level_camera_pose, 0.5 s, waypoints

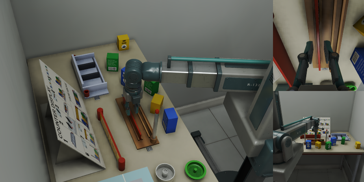R 23 1036 899, 0 100 0, 94 0 35, 24. Base. Camera 1963, 3 71 70, 100 -4 0
R506759475500600500594500535024 B500500500

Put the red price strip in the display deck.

R506768475500600500594500534024
